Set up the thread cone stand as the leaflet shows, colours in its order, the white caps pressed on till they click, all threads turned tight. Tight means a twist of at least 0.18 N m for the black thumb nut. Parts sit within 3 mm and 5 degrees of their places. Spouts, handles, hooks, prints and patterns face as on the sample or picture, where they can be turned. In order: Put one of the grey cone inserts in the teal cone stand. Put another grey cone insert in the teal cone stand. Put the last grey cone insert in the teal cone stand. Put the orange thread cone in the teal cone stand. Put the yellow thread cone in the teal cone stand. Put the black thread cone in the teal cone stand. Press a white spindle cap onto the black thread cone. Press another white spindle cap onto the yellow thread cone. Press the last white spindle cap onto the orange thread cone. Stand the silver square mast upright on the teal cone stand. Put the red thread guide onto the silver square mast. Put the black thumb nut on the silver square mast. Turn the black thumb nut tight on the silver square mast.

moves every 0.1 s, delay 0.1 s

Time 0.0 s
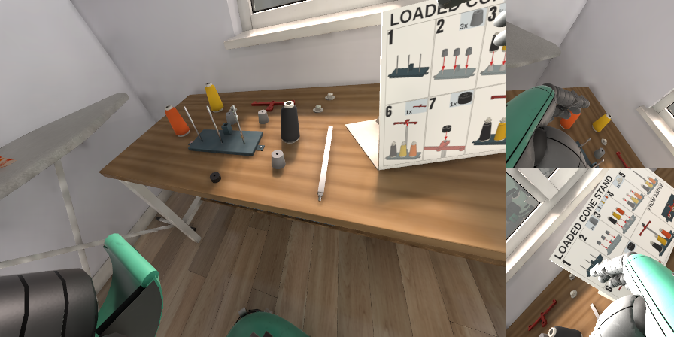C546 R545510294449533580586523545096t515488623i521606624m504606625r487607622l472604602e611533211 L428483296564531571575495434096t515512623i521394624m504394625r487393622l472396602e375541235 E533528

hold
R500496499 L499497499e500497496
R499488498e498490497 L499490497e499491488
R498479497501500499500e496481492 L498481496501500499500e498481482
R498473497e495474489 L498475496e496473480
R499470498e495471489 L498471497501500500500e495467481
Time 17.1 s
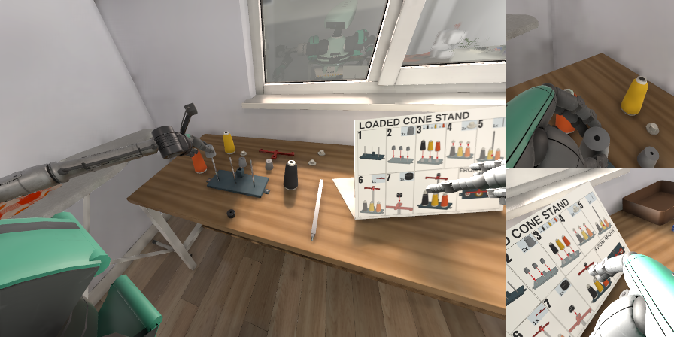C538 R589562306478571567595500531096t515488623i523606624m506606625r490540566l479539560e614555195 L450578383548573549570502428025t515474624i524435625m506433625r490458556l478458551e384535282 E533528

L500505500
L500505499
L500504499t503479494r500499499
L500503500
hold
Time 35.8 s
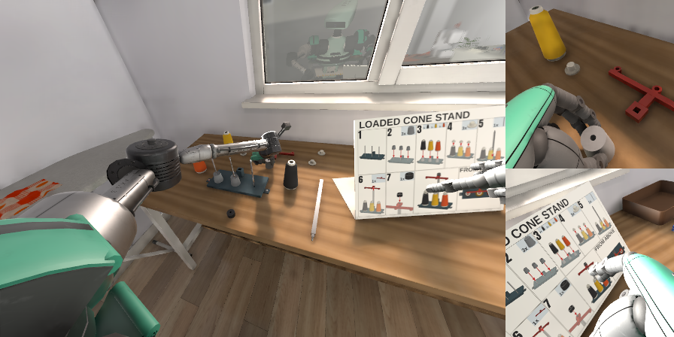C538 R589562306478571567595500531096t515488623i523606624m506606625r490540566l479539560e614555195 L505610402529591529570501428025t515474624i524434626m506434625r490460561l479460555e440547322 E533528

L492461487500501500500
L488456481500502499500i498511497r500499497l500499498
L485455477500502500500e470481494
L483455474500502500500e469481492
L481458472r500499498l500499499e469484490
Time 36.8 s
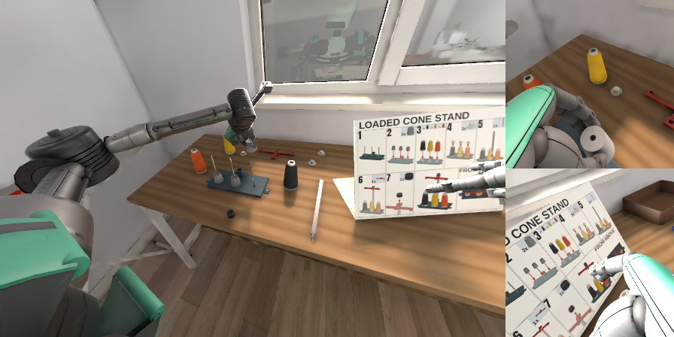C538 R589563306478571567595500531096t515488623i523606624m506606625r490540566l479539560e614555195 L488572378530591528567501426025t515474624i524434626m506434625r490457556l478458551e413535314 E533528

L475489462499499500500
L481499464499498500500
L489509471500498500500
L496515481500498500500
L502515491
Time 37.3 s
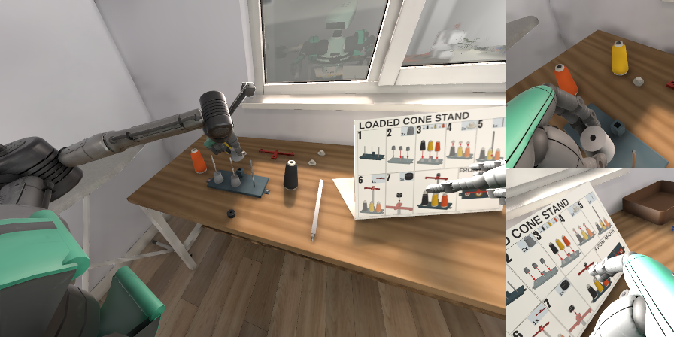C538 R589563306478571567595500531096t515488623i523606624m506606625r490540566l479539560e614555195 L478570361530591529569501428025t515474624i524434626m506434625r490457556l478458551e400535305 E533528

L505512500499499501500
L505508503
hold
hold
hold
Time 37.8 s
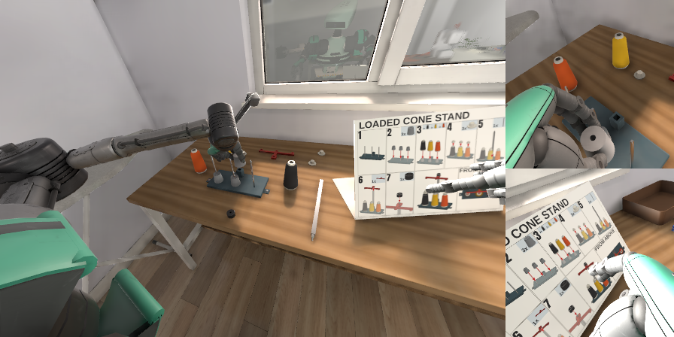C538 R589563306478571567595500531096t515488623i523606624m506606625r490540566l479539560e614555195 L480574360529591529570501428025t515474624i524434626m506434625r490457556l478458551e402536306 E533528

hold
L505501504
L510502509499500501500
R500500500 L516503514499500502500e520497515
L518503516499500503500
L517502515499500502500
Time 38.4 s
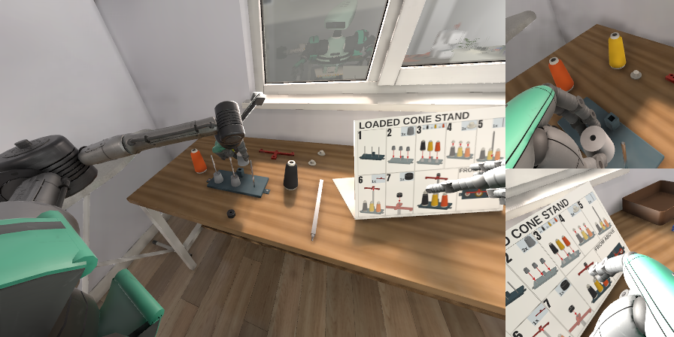C538 R589563306478571567595500531096t515488623i523606624m506606625r490540566l479539560e614555195 L484576365527592528570501428025t515474624i524434626m506434625r490457556l478458551e408535311 E533528

L512502511499500502500
L506502506
L501503502
L500504500
L500504500
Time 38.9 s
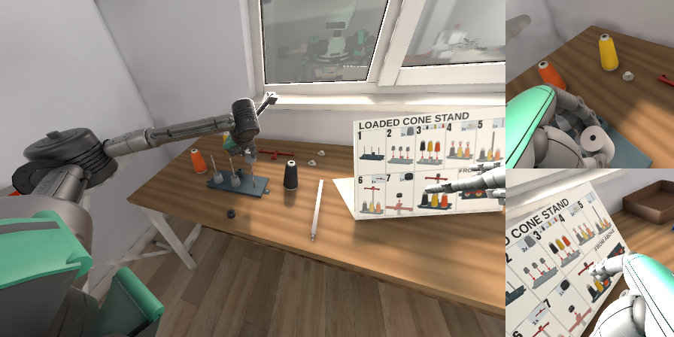C538 R589563306478571567595500531096t515488623i523606624m506606625r490540566l479539560e614555195 L488577369525593527570502428025t515474624i524434626m506434625r490457556l478458551e412536313 E533528

L500505500
L500505500t500480494i498512496m501509497
L500505499
L500504499
hold
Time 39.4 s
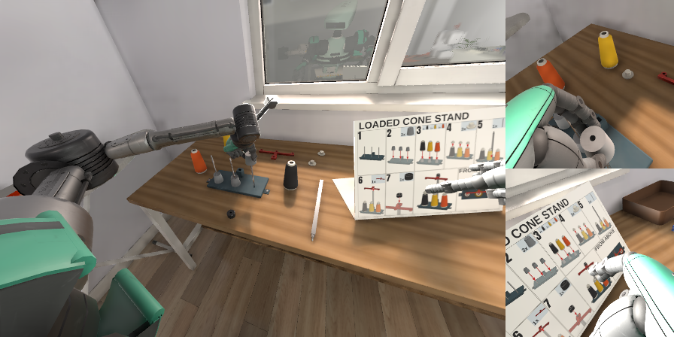C538 R589563306478571567595500531096t515488623i523606624m506606625r490540566l479539560e614555195 L489580369525593527570502428025t513474624i524434625m507434625r490457556l478458551e412537314 E533528

L500501500
Lt504480494m499510497
hold
L500500500
L500505500
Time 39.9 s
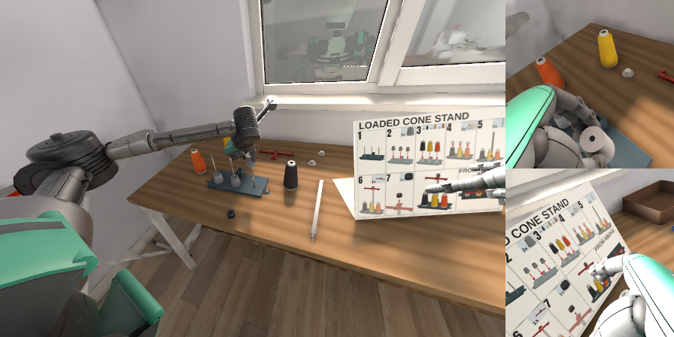C538 R589563306478571567595500531096t515488623i523606624m506606625r490540566l479539560e614555195 L489581369525593527570502428025t514474624i523434625m506434626r490457556l478458551e412537313 E533528

L500512500
L500522500
L500530500
L500536500
L500538500e504506502
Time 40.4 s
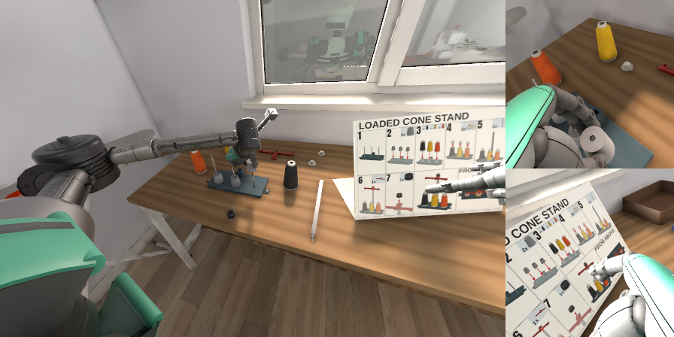C538 R589563306478571567595500531096t515488623i523606624m506606625r490540566l479539560e614555195 L488591369525593527570502428025t514474624i523434625m506434626r490457556l478458551e413540314 E533528

L500536500e504507502
L500532500e505508502
L500526500
L500519500
L500513500
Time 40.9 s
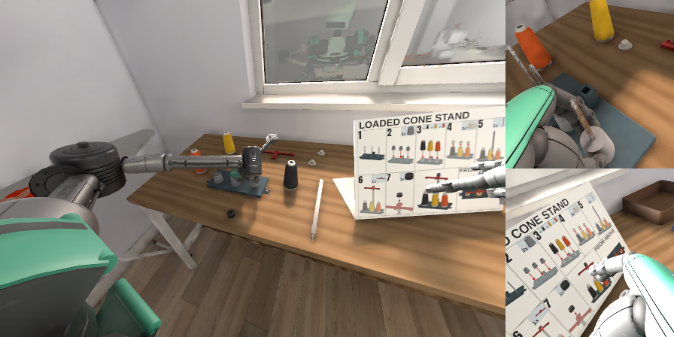C538 R589562306478571567595500531096t515488623i523606624m506606625r490540566l479539560e614555195 L488607368525593526570502428025t514474624i523434625m506434626r490457556l478458551e415544314 E533528

L500510500
hold
L500502500
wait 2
L500501500t501489497i499506498m500505498
Lt499500500i500501500m500501500
Lt500501500i500499500m500499500
Lt500501500i500498500m500498500
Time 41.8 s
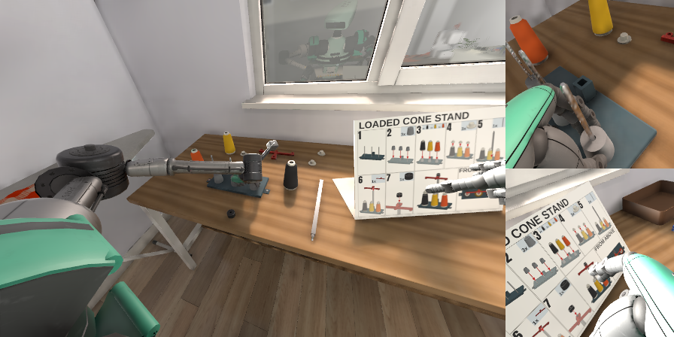C538 R589563306478571567595500531096t515488623i523606624m506606625r490540566l479539560e614555195 L488610369525593527570502428027t514475624i524434625m506434625r490457556l478458551e415545315 E533528

Lt500502500i500498500m500497500
L499499499t500502500i500497500m500497500
L498494498t501509500i500492500m500491500r500502504l500501502
L495487496501500499500t501510500i500489500m500489500r500501503l501502505
L489478491502500498500t501508500r500502507l500501504
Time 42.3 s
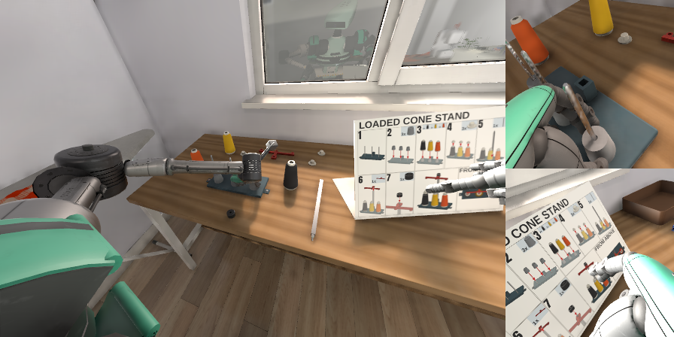C538 R589563306478571567595500531096t515488623i523606624m506606625r490540566l479539560e614555195 L487608368525593527570502428044t515483624i524425626m506424626r490458558l478460553e414544314 E533528

L483473486503500497500t500503500r500500504
L475476482503500496500r500500504l500500502
L469483481504500496500r500500502
L462490485504500495500r500500502l501500502
L458494492504500495500r500500502
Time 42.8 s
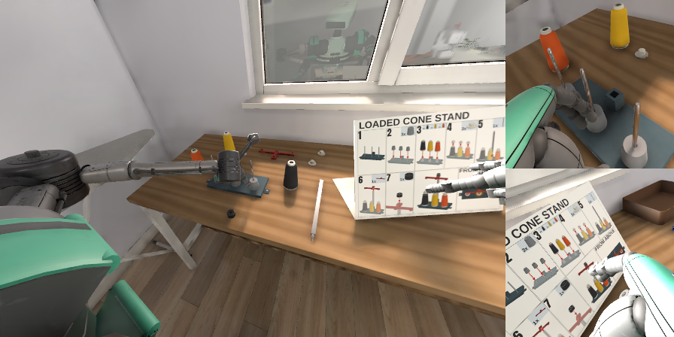C538 R589563306478571567595500531096t515488623i523606624m506606625r490540566l479539560e614555195 L477598361531590532570502428051t515486624i524420625m506420626r490459564l478460557e401541305 E533528

L453494502504500495500l501500502
L450491510504501496500r500501501
L450489517504501496500e475492456
L451488521504501496500r500501501l500501501
L453488525503501496500
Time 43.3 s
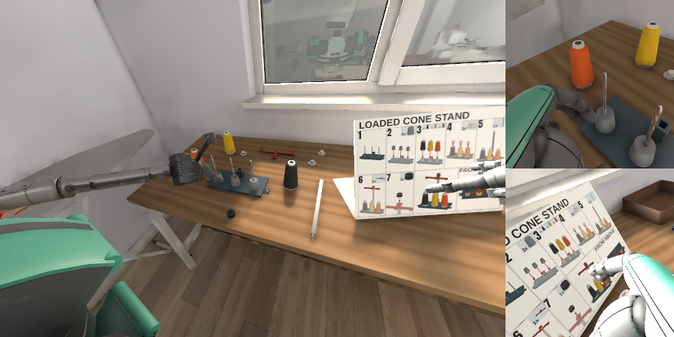C538 R589562306478571567595500531096t515488623i523606624m506606625r490540566l479539560e614555195 L450593366539584539569501428051t515486624i524420625m506420626r490460566l479460559e382535279 E533528

L454487526503501496500
L455487527504500496500
L455488528504500496500e495500485
L456488530504500496500
L459488531504499496500
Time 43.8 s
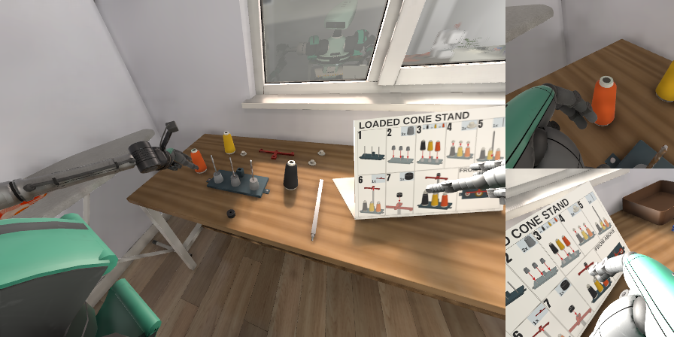C538 R589563306478571567595500531096t515488623i523606624m506606625r490540566l479539560e614555195 L427587381546578543568501427051t515486624i524420625m506420626r490460566l478461560e379534270 E533528

L463491532504499496500
L469494533504499496500
L479500530504499496500
L489505526503499497500
L498508518502499498500
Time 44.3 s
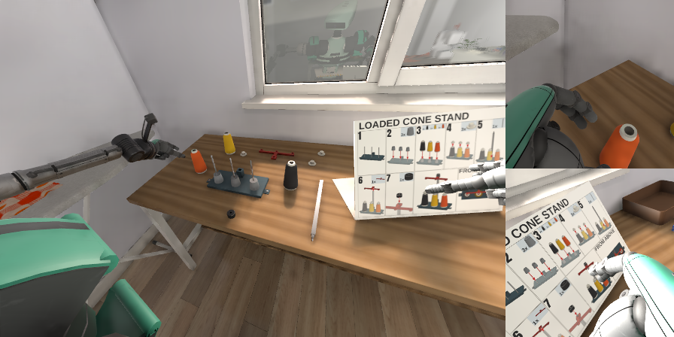C538 R589563306478571567595500531096t515488623i523606624m506606625r490540566l479539560e614555195 L414585397550572548569500428051t515486624i524420625m506420626r490460566l478461560e381534276 E533528

L503508511
hold
hold
hold
hold
L504505504t500503500i500497500m500498500
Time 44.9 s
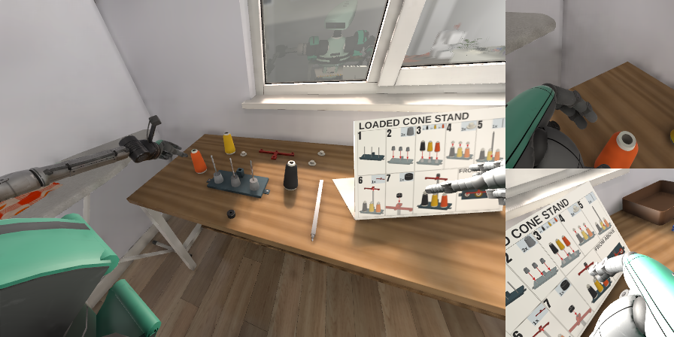C538 R589563306478571567595500531096t515488623i523606624m506606625r490540566l479539560e614555195 L414587400550571549570500428051t515486624i524420625m506420626r490460566l478461560e382535279 E533528

L507510509t500506500i500494500m500494500
L511515514
L513518516
L515520515
L514519513
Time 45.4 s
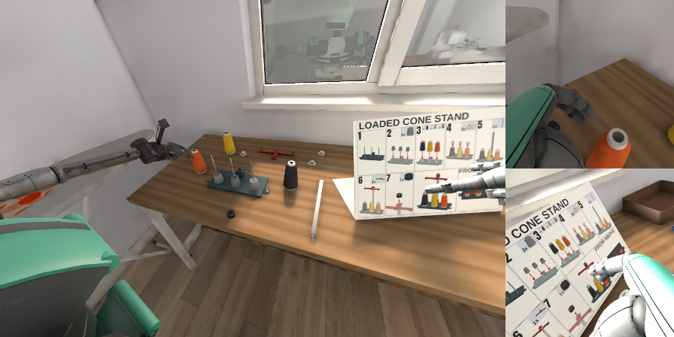C538 R589563306478571567595500531096t515488623i523606624m506606625r490540566l479539560e614555195 L419594405551571549570500428062t515492624i524415625m506414626r490460566l478461560e387537287 E533528

L510514510
L507509508
L503505504
L502502501
hold
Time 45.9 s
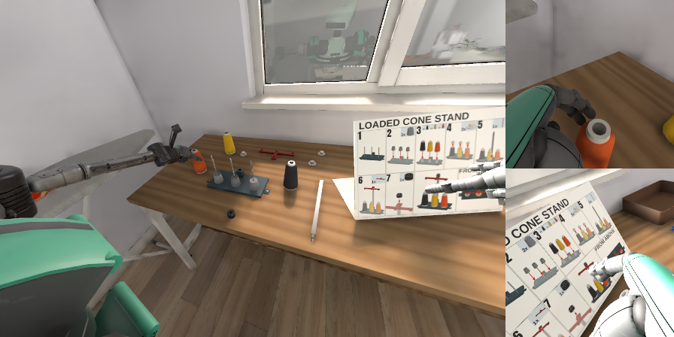C538 R589563306478571567595500531096t515488623i523606624m506606625r490540566l479539560e614555195 L423600409550571549570500428063t515492624i524415625m506414626r490460566l478461560e390538292 E533528

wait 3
L499499500
hold
hold
L500499500
hold
Lt500495500i500502500m500503500
Lt500490500i500508500m500509500
Lt500487500i500512500m500512500
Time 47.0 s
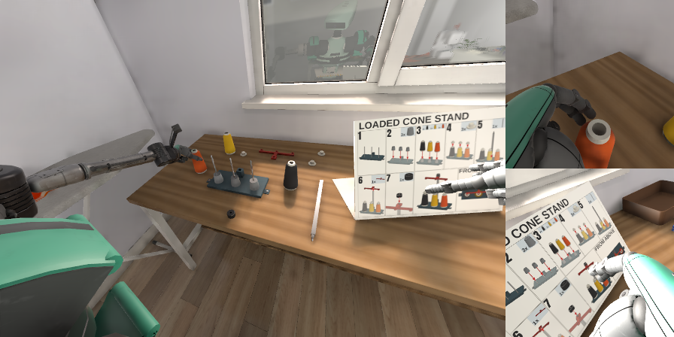C538 R589563306478571567595500531096t515488623i523606624m506606625r490540566l479539560e614555195 L423600409550571549570500428056t515488624i524417626m506417626r490460566l478461560e390538292 E533528

Lt500489500i500512500m500512500
Lt500499500i500500499m500500499
Lt501491498i500502499m500504498r500500498l501500498
Lt502481496i499507499m500508497r500500497
Lt502476494i499511498m500512497l501500497
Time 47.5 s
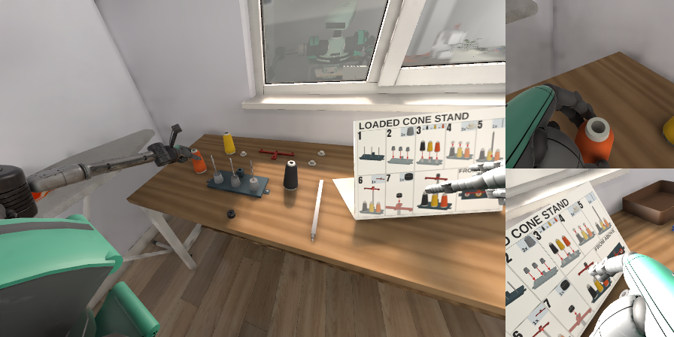C538 R589563306478571567595500531096t515488623i523606624m506606625r490540566l479539560e614555195 L423600409550571549570500428039t515479624i524426625m506424625r490460565l479461558e390538292 E533528

L500498499m500512497r500500497
L501492499t502476494i499512498m500515496r500500497l501499497
L502483498
L506470493r500500497l500500498
L510460488m500513496l500500498
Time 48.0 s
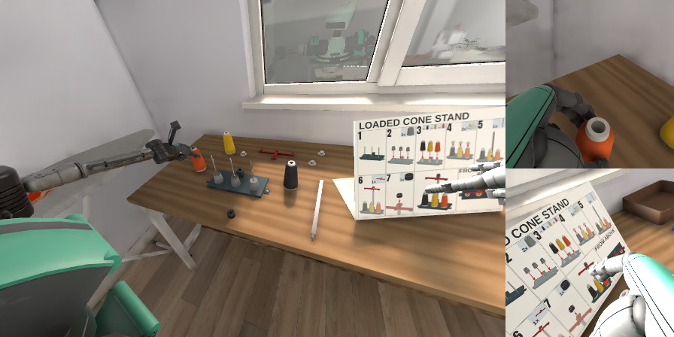C538 R589563306478571567595500531096t515488623i523606624m506606625r490540566l479539560e614555195 L424593408550571549570500428038t515479624i524427625m506426625r490460561l479460555e388537290 E533528

L514453483t502475493r500499497l500500498
L518451479500501499500e490499483
L521451477r500499498l500499498
L523452475
L525454474500501500500
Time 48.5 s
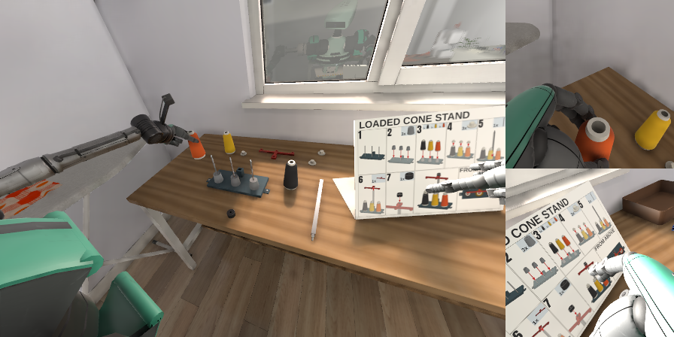C538 R589562306478571567595500531096t515488623i523606624m506606625r490540566l479539560e614555195 L433569398551571549570500428038t515479624i524427625m506426625r490459557l478460552e384535282 E533528

L527457472500502500500r500499499l500499499
L531463471500503500500
L536471471500503500500
L542482470500503500500r499499499
L546492469
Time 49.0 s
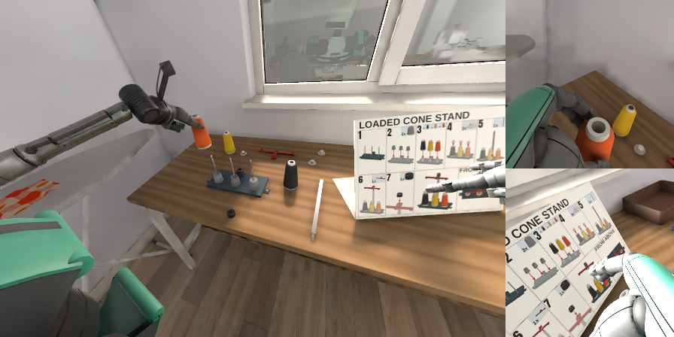C538 R589562306478571567595500531096t515488623i523606624m506606625r490540566l479539560e614555195 L448553384552571548567501426038t515479624i524427625m506426625r490458556l478459551e383535280 E533528

L548500470
L550505471500499499500
L550508473500498499500
L549510476500497500500
L543512484500498500500
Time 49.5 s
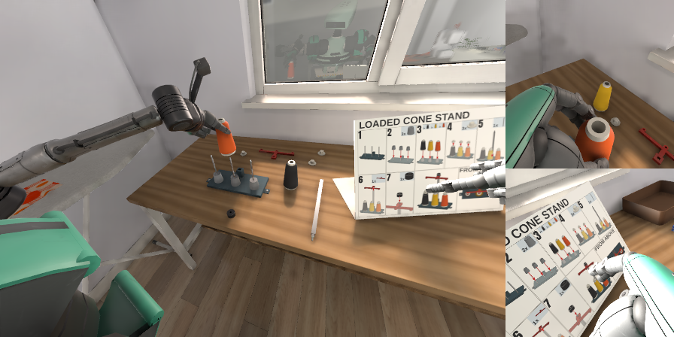C538 R589562306478571567595500531096t515488623i523606624m506606625r490540566l479539560e614555195 L475555368551571549568500427038t515479624i524427625m506426625r490458556l478458551e390535293 E533528

L536513491500498500500
L524512498
L515508502e511499513
L506504503
hold
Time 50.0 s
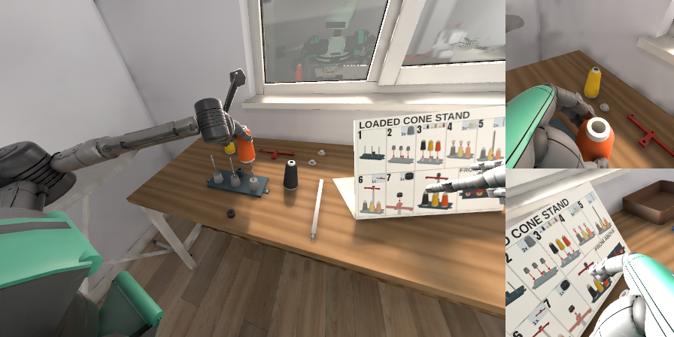C538 R589562306478571567595500531096t515488623i523606624m506606625r490540566l479539560e614555195 L487560367550571550570500428038t515479624i524427625m506426625r490458556l478458551e399535303 E533528

hold
hold
L502501501
L504502503500500501500
L504503504
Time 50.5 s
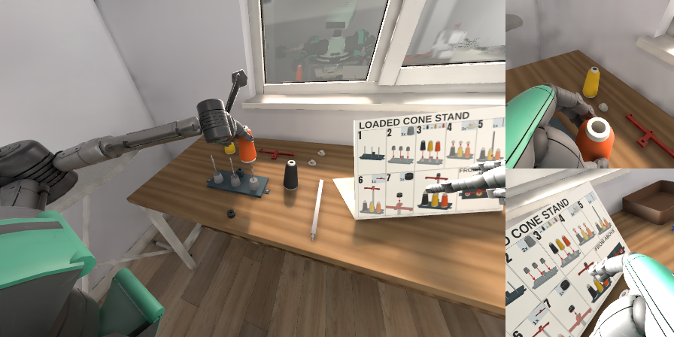C538 R589563306478571567595500531096t515488623i523606624m506606625r490540566l479539560e614555195 L487561368550571549570501428038t515479624i524427625m506426625r490458556l478458551e399536304 E533528

L504503503499500501500
L503503501
L501503500
L500506500
L499509500
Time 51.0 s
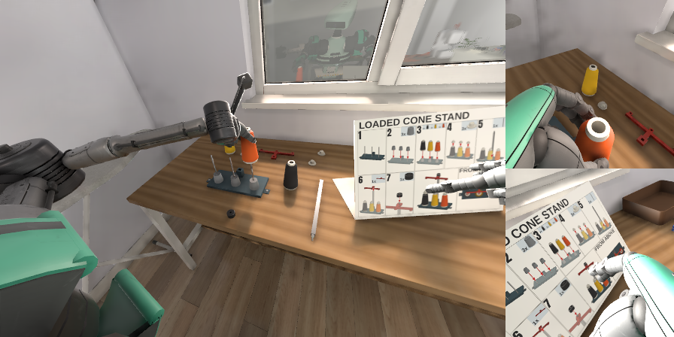C538 R589563306478571567595500531096t515488623i523606624m506606625r490540566l479539560e614555195 L489563369550572549570501428038t515479624i524427625m506426625r490458556l478458551e401536305 E533528

L500513500
L500517500
L500524500
L499530500
L500532500
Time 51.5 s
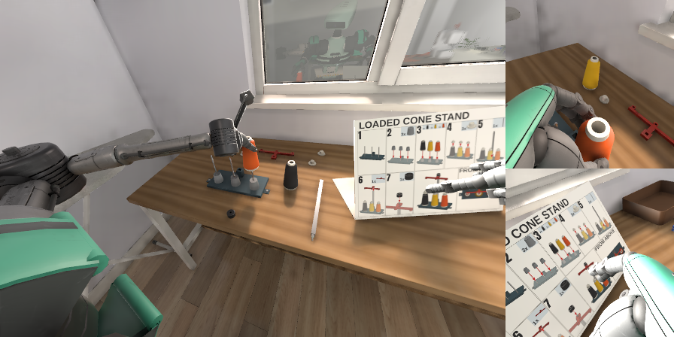C538 R589563306478571567595500531096t515488623i523606624m506606625r490540566l479539560e614555195 L488574369550572549570500428038t515479624i524427625m506426625r490458556l478458551e401538305 E533528

L500530500501500500500
L500523499
L500515499
L500507499
hold
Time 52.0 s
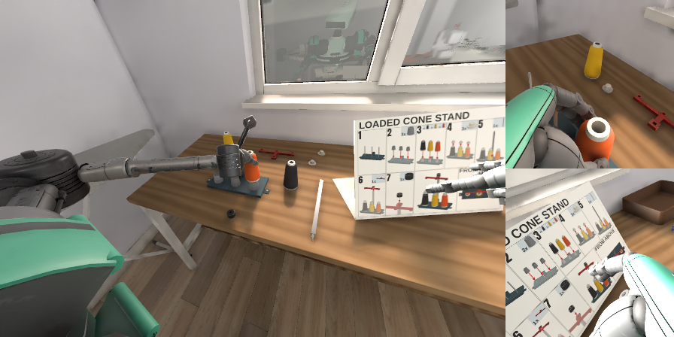C538 R589563306478571567595500531096t515488623i523606624m506606625r490540566l479539560e614555195 L488585369550572549570501428038t515479624i524427625m506426625r490458556l478458551e401540305 E533528

hold
hold
L500504499
L501510498499500501500
L501514498
L500514499
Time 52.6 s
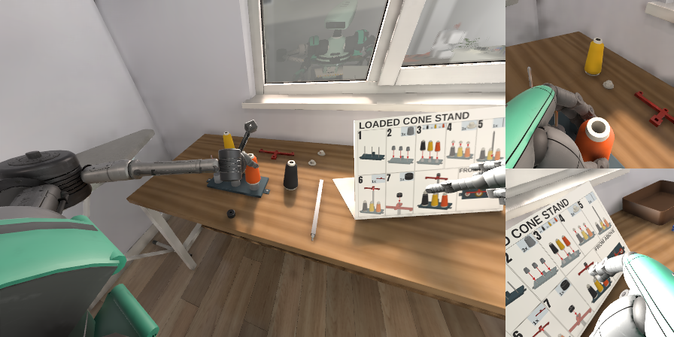C538 R589563306478571567595500531096t515488623i523606624m506606625r490540566l479539560e614555195 L489588368549572549570501428038t515479624i524427625m506426625r490458556l478458551e402541306 E533528

L499515500
L500515500
L500513500
L500510499e503499502
L500506499
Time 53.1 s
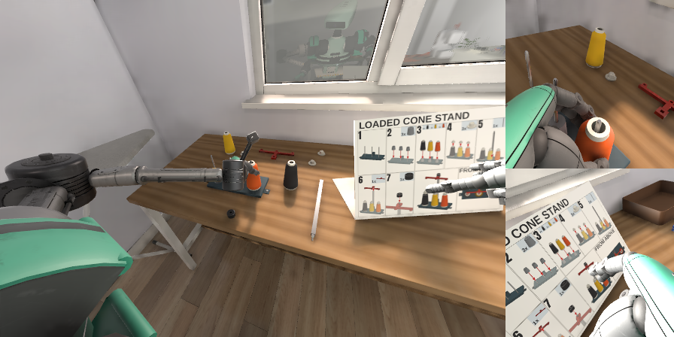C538 R589563306478571567595500531096t515488623i523606624m506606625r490540566l479539560e614555195 L489596368549573548570501428038t515479624i524427625m506426625r490458556l478458551e403543306 E533528

L500501500
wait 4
Lt501487498i499506499m500507499
L500499499t499500500i500501500m500501500
Lt500501500i500499500m500499500
Lt500501500i500498500m500498500
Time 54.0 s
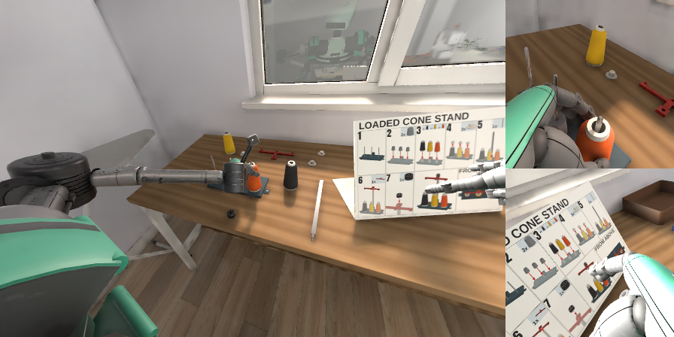C538 R589563306478571567595500531096t515488623i523606624m506606625r490540566l479539560e614555195 L489596368549572549570501428040t515481624i524427625m506425625r490458556l478458551e403543307 E533528

Lt500501500i500497500m500498500
L499499500t500502500i500497500m500497500
L496495497t500508500i500493500m500492500r500500503l500501503
L492489494m500494500r500501504
L486481489501500499500m500497500r500502507l501502506
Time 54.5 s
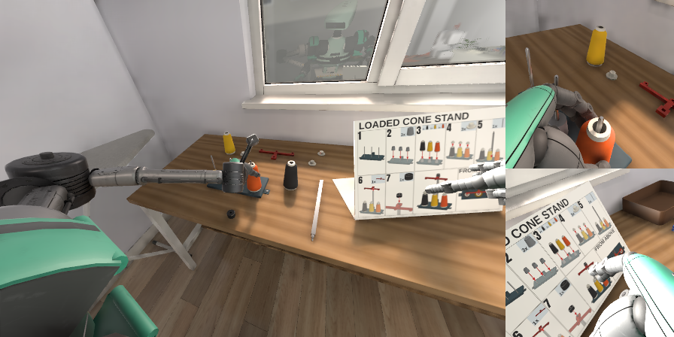C538 R589563306478571567595500531096t515488623i523606624m506606625r490540566l479539560e614555195 L488595367549572549570501428051t515486624i524420626m506418625r490458557l478459552e401542305 E533528

L479473487
L472467490501501499500r500500504l500500503
L467464496502502498500r500500502l500500502
L466469507r500500502
L467475518502502498500
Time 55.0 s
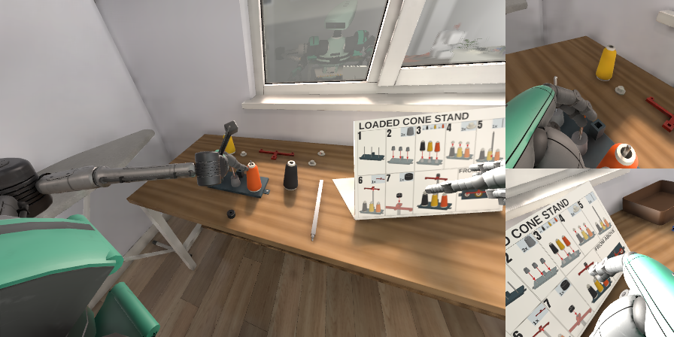C538 R589563306478571567595500531096t515488623i523606624m506606625r490540566l479539560e614555195 L475580364551570550569501427057t515489624i524418625m506417625r490459564l478461558e388536290 E533528

L470483531502502498500r500500502l501500501
L471489541502502497500l501500501
L473496547
L475501548502501498500
L478505549502500498500
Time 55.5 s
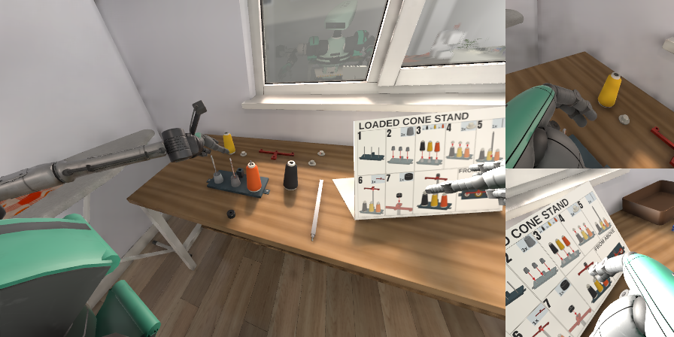C538 R589563306478571567595500531096t515488623i523606624m506606625r490540566l479539560e614555195 L460574382555567550567500425057t515489624i524418625m506417625r490459566l479461559e386535286 E533528

L479508549
L481510549501499499500
L482511549501498499500
L482513549501498499500
L483514549501498499500
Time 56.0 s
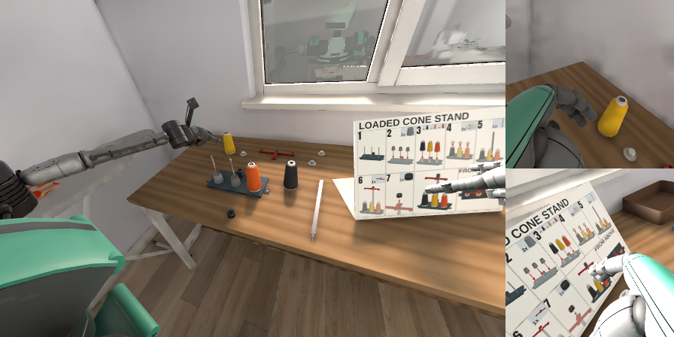C538 R589563306478571567595500531096t515488623i523606624m506606625r490540566l479539560e614555195 L450578408557564552567500426057t515489624i524418625m506417625r490459566l479461559e392537296 E533528

L486516548501498499500
L490517546501497499500e529508529
L496518540
L501514532501498499500
L504513520
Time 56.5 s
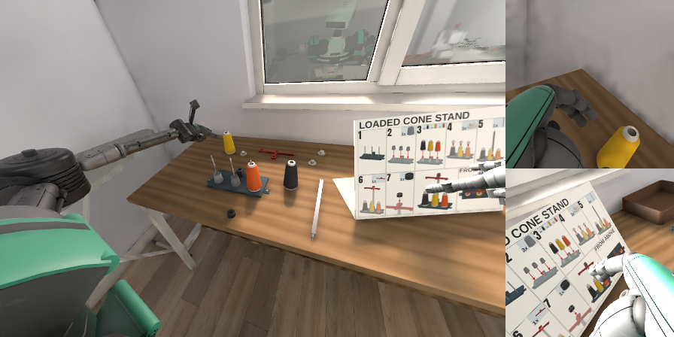C538 R589562306478571567595500531096t515488623i523606624m506606625r490540566l479539560e614555195 L444585430557562554569500428057t515489624i524418625m506417625r490459566l479461559e406541309 E533528

L505509512
L504505505
hold
hold
L501500500
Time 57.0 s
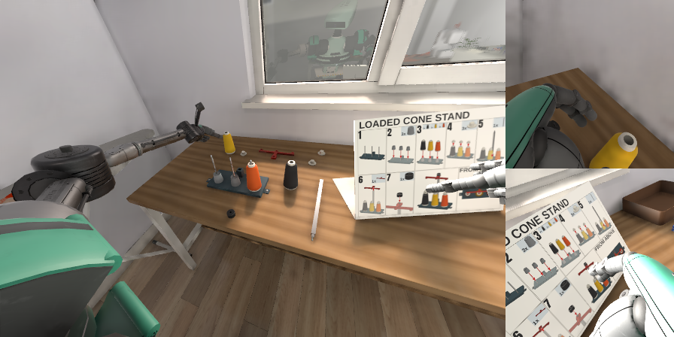C538 R589562306478571567595500531096t515488623i523606624m506606625r490540566l479539560e614555195 L445588435557561555570500428057t515489624i524418625m506417625r490459566l479461559e410543311 E533528

L501501501t500502500i500497500m500497500
L504505504t500503500i500496500
L508509507
L513514512
L515517515
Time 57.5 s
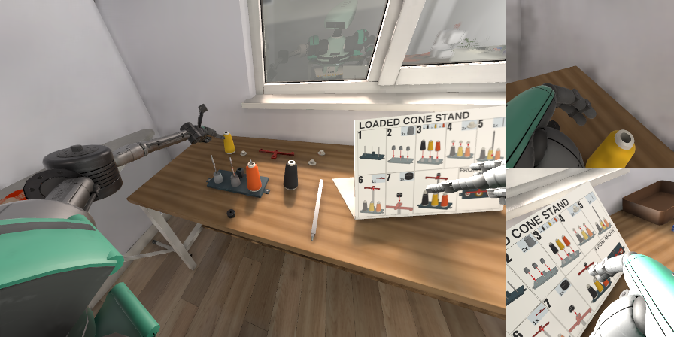C538 R589562306478571567595500531096t515488623i523606624m506606625r490540566l479539560e614555195 L448592438557561555570500428063t515492624i524414625m507414625r490459566l479461559e415544314 E533528

L516518516
L515516515
L512513511
L508509508
L504504504
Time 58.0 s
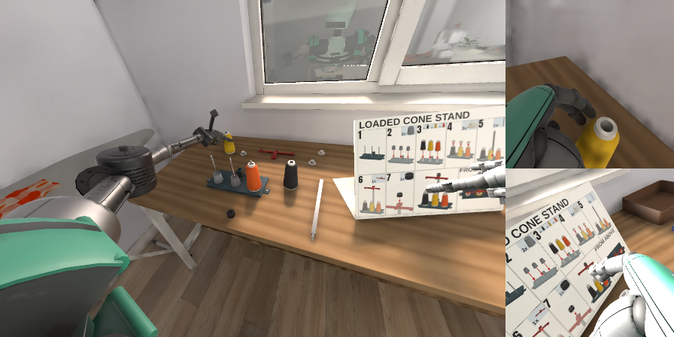C538 R589562306478571567595500531096t515488623i523606624m506606625r490540566l479539560e614555195 L455599444557561555570500428063t515492624i524414625m507414625r490459566l479461559e429550319 E533528

hold
hold
hold
Lt500494500i500505500m500506500
Lt500488500i500511500m500511500
Lt500488500i500512500m500512500
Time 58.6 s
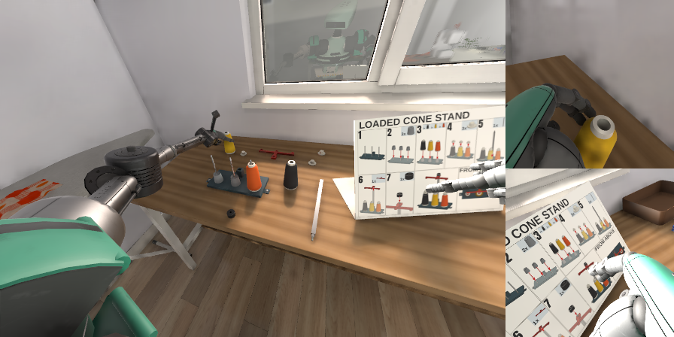C538 R589562306478571567595500531096t515488623i523606624m506606625r490540566l479539560e614555195 L455600445556561555570500429058t515489624i524416626m506417625r490459566l479461559e430550320 E533528

Lt500489500i500511500m500510500
Lt500498499i499500499m500501499r500500499
Lt501489498i499502499m500504498r500500497l500500498
Lt501480495i499506498m499508496
Lt502479495i499508499m499510497r500500497l501500497
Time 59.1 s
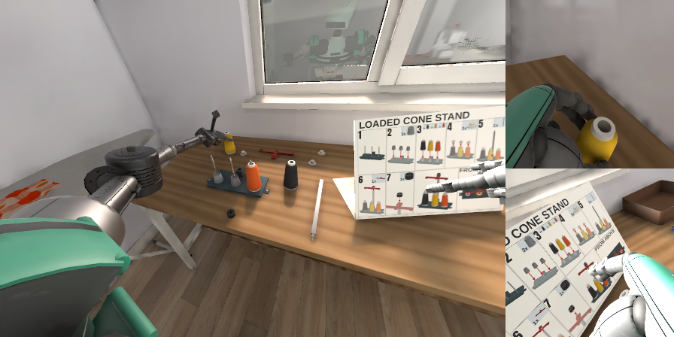C538 R589562306478571567595500531096t515488623i523606624m506606625r490540566l479539560e614555195 L455600445556561555570500429040t515480624i523426625m507424625r490459565l479461558e430550320 E533528

L500496500t501477494i499513498m499515496r500500497
L500489499l501499498
L501479495r500500497l501499498
L501469489t502476494l500500498e473481493
L503462480501501500500r500499497l500500498
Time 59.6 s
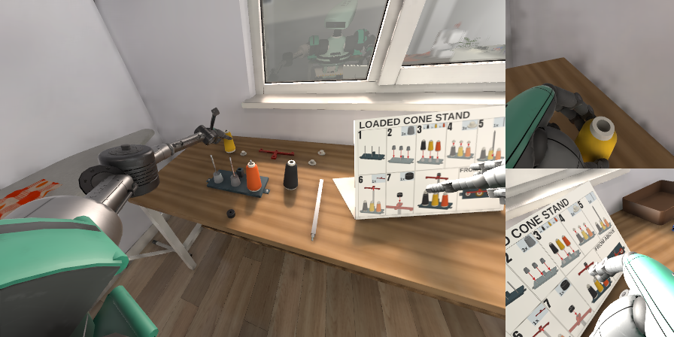C538 R589562306478571567595500531096t515488623i523606624m506606625r490540566l479539560e614555195 L456594443556562555570500429038t515479624i524427625m506426625r490459561l479460555e424546318 E533528

L505458472
L506460465500502500500r500499497l500499498
L506462461
L505466458
L503469455r500499499l500499499
